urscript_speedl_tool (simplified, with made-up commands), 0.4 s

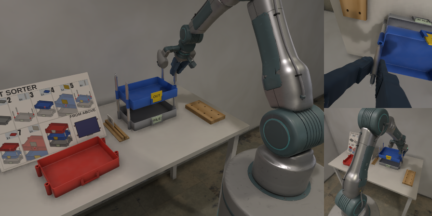R 57 454 1153, -25 84 48, -88 0 -47, 13. Camera 1465, 0 49 87, 100 0 0

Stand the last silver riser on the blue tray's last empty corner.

speedl(in_tool([0.000, -0.005, 0.001, 0.00, 0.00, 0.00]), a=5)
rq_move(255)
